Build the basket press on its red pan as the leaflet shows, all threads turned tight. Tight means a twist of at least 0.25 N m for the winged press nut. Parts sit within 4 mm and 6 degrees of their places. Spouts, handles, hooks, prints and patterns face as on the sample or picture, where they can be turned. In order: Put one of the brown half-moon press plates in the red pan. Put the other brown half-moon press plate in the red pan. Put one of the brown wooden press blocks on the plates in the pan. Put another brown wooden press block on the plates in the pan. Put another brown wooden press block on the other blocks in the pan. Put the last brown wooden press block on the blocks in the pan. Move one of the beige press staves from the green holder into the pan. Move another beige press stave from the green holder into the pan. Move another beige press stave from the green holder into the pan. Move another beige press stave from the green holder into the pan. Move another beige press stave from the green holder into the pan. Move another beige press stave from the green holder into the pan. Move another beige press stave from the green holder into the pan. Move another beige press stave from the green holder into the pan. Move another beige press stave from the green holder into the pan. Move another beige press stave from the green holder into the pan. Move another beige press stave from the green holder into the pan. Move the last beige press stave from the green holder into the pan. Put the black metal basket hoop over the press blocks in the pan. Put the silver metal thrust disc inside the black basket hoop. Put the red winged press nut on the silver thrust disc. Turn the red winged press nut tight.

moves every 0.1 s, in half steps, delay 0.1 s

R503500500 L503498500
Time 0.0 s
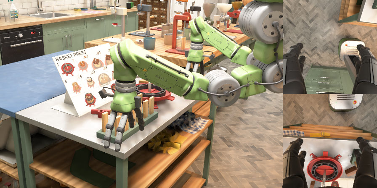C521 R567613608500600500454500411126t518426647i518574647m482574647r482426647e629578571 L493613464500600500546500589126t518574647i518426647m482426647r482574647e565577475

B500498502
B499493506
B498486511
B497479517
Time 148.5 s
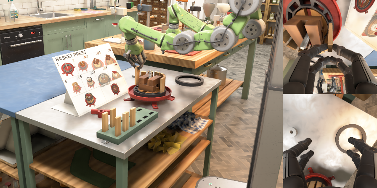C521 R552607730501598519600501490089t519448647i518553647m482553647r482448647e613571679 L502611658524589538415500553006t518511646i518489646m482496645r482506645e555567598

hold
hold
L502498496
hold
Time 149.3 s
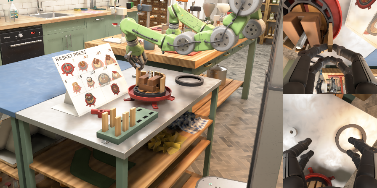C521 R552607730501598519600501490089t519448647i518553647m482553647r482448647e613571679 L502612658525589538415501553006t518511646i518489646m482496645r482506645e555567598

hold
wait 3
L502498496
L501498494
hold
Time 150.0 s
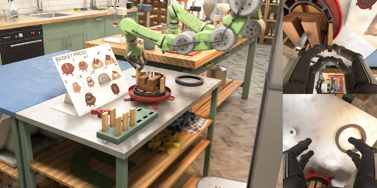C521 R552607730501598519600501490089t519448647i518553647m482553647r482448647e613571679 L502612658525589538415501553006t518511646i518489646m482496645r482506645e554567598

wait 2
L502500499
L503504501
L502506499
L502508499
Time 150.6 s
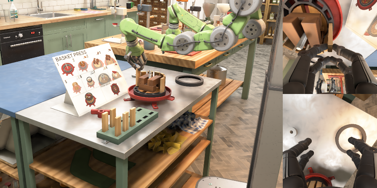C521 R551607730501598519600501490089t519448647i518553647m482553647r482448647e613571679 L502613658525589538415501553006t518511646i518489646m482496645r482506645e554568598

L502514499
L503522498
L502522496
L501520497
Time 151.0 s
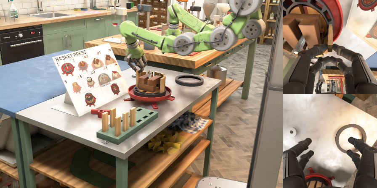C521 R551607730501598519600501490089t519448647i518553647m482553647r482448647e613571679 L502616658525589538415501553006t518511646i518489646m482496645r482506645e555569598

L502512499
hold
hold
hold
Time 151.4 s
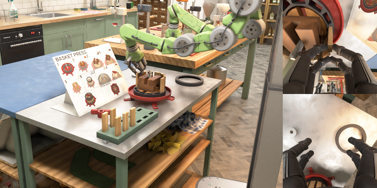C521 R552607730501598519600501490089t519448647i518553647m482553647r482448647e613571679 L502619658525589538415501553006t518511646i518489646m482496645r482506645e555570598

Lt500491497i500513495m500511495r500489495
L499500498t500499500i500501500m500501500r500499500
Lt500501500i500499500m500499500r500501500
L502498499t500501500i500499500m500499500r500501500
L502484496t500502499i500498499m500498499r500502499
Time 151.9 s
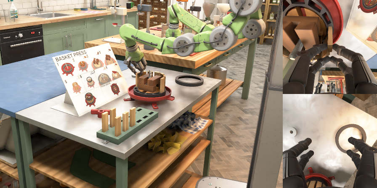C521 R552607730501598519600501490089t519448647i518553647m482553647r482448647e613571679 L502619658525589538415501553010t518513647i518487647m482494646r482508646e554569598

L502466492t500503499i500498499m500498499r500502499
L501460476t500506500i500494500m500490500r500508500
L502468454t500504500i500496500m500490501r500508501
L500482425r500507501
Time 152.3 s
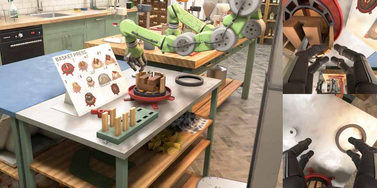C521 R551607730501598519600501490089t519448647i518553647m482553647r482448647e613571679 L502613653524589538415501553020t518518646i518483646m482486646r482514646e555568596

L499492404501500502500r500504501
L498500395m500498500
L498504392500500500500
L497508391
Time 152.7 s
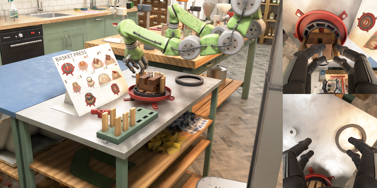C521 R552607729501598519600501490089t519448647i518553647m482553647r482448647e613570679 L501612632523589539415499553020t518518646i518482646m482483646r482517647e559570585

L497510391
L498510392498500501500
L498512392
L499512394
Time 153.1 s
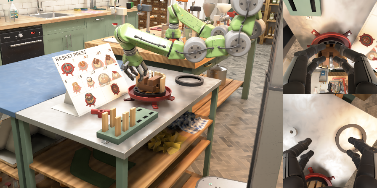C521 R551607729501598519600501490089t519448647i518553647m482553647r482448647e613571679 L500614612522589539415499552020t518518646i518482646m482482646r482517647e561570578

L498512392
L498512392498500501500
L497514393
L499514394
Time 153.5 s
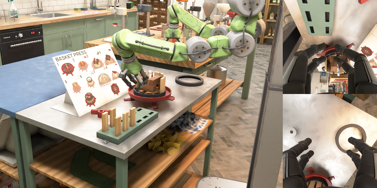C521 R551607729501598519600501490089t519448647i518553647m482553647r482448647e613571679 L499617586522590539415498552020t518518646i518482646m482482646r482517647e562567567

L499512394
L500510396499500498500
L504508401
L504512420499502498500
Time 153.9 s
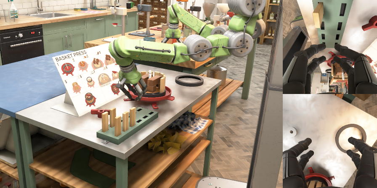C521 R551607729501598519600501490089t519448647i518553647m482553647r482448647e613571679 L499620566523589539415499552020t518518646i518482646m482482646r482517647e560565561

L504518443499502498500
L502524470
L504526491t500498500i500502500m500502500r500497500
L502518499t500496500i500504500m500504500r500495500
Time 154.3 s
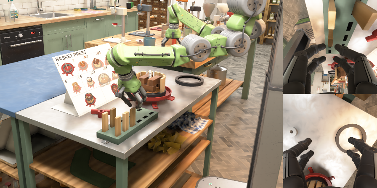C521 R551607729501598519600501490089t519448647i518553647m482553647r482448647e613571679 L499624555524589539415500553020t518518646i518482646m482482646r482517647e557563555

L503510501m500504500r500495500
Lt500496500i500504500m500504500r500495500
Lt500496500i500504500m500504500r500495500
Li500504500m500504500r500495500
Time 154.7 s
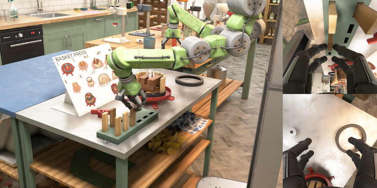C521 R551607729501598519600501490089t519448647i518553647m482553647r482448647e613571679 L499627555524589538415500553012t518514646i518486646m482487646r482512647e558565555

Lt500501500i500499500m500505500r500495500
Li500499500m500505500r500495500
Lm500505500r500496500
Lm500505500
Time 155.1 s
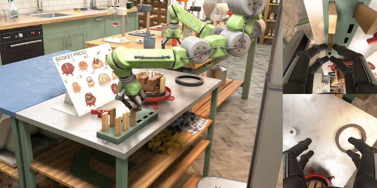C521 R551607729501598519600501490089t519448647i518553647m482553647r482448647e613571679 L499626555524589538415500553012t518514646i518486647m482492647r482506647e558565555

Lt500494498i500509496m500508496r500491495
Lt500499500i500503500m500503499r500498499
Lt500501500i500501500r500498499
L502498503t500495498i500509497m500511495r500489495
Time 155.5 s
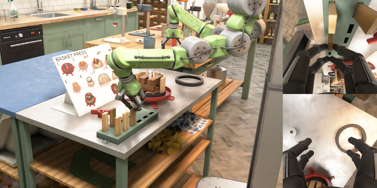C521 R551607729501598519600501490089t519448647i518553647m482553647r482448647e613571679 L499626555524589538415500553011t518514646i518487647m482493647r482506647e558565555

Lt500487494i500518491m500520489r500479489
Lt500483492i500523488m500525485r500474485
Li500521489m500525486
Lt500485493
hold
L503492501
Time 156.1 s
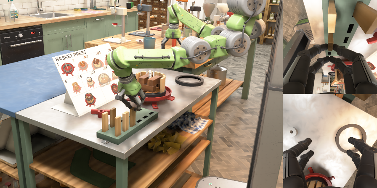C521 R551607729501598519600501490089t519448647i518553647m482553647r482448647e613571679 L499627555524589538415500553007t518512645i518490646m482494646r482504646e558565555

L503478501
L504466502
L502462503
L500466519500498500500
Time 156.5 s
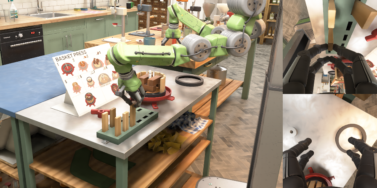C521 R551607729501598519600501490089t519448647i518553647m482553647r482448647e613571679 L499621556524589538415500553007t518512645i518490646m482494646r482504646e558562555

L497472544499492503500
L495480571499488503500
L493482594499484503500
L494482608499482503500
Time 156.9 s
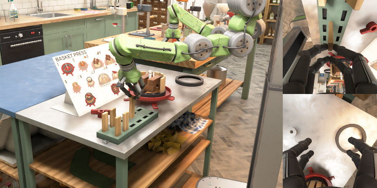C521 R551607729501598519600501490089t519448647i518553647m482553647r482448647e613571679 L498617567520590539412499547007t518512645i518490646m482494646r482504646e560563559

L496482609500482500500
L496480609502484499500
L496480609502484499500
L497484608503484501500e504516536
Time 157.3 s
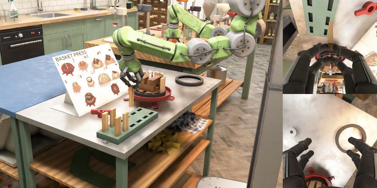C521 R551607729501598519600501490089t519448647i518553647m482553647r482448647e613571679 L496613591514590541406499535007t518512645i518490646m482494646r482504646e563569568

L497484611503482501500
L498484610502482499500
L498484610502484499500
L498486610503484501500
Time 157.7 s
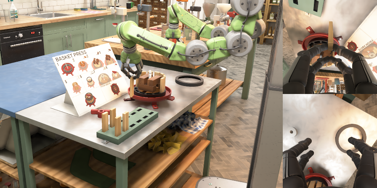C521 R551607729501598519600501490089t519448647i518553647m482553647r482448647e613571679 L495609618509590543402500522007t518512645i518490646m482494646r482504646e562573578

L500490609503482501500
L506498607503482501500
L513508603502482499500
L516512589502484499500
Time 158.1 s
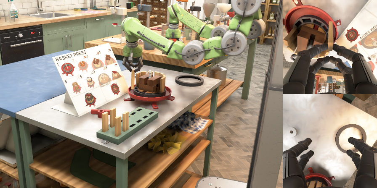C521 R551607730501598519600501490089t519448647i518553647m482553647r482448647e613571679 L495609639505590544401500511007t518512645i518490646m482494646r482504646e562575585

L517514565503488501500
L512510537503492501500
L507506512
L502500499
